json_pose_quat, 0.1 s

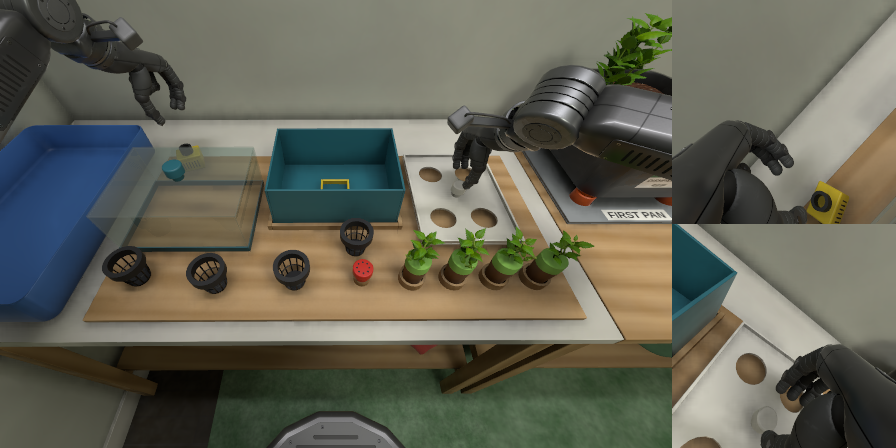R 592 -248 863, 0 -1 -100, 100 -1 0, 40, tips 15 19 124, 21 74 126, 4 74 125, -12 75 122, -27 77 109. L 697 330 930, 0 0 -100, -97 25 0, 40, tips 15 -19 124, 24 -74 125, 6 -75 126, -10 -40 66, -21 -39 59. Base. Head 0 41. Camera 169 0 1246, 61 0 -79, 0 -100 0
{"right": {"position": [0.592, -0.248, 0.863], "rotation": [0.004, 0.709, 0.705, 0.000], "gripper": 0.040, "thumb": [0.015, 0.019, 0.124], "index": [0.021, 0.074, 0.126], "middle": [0.004, 0.074, 0.125], "ring": [-0.012, 0.075, 0.122], "little": [-0.027, 0.077, 0.109]}, "left": {"position": [0.697, 0.330, 0.930], "rotation": [0.001, 0.612, -0.791, 0.001], "gripper": 0.040, "thumb": [0.015, -0.019, 0.124], "index": [0.024, -0.074, 0.125], "middle": [0.006, -0.075, 0.126], "ring": [-0.010, -0.040, 0.066], "little": [-0.021, -0.039, 0.059]}, "base": [0.000, 0.000, 0.000], "head": [-0.002, 0.723]}

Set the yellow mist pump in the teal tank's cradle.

{"right": {"rotation": [0.003, 0.709, 0.705, 0.000], "thumb": [0.015, 0.020, 0.124], "middle": [0.004, 0.075, 0.125]}, "left": {"position": [0.699, 0.336, 0.891], "rotation": [-0.001, 0.609, -0.793, -0.002], "ring": [-0.010, -0.040, 0.065], "little": [-0.021, -0.039, 0.060]}}
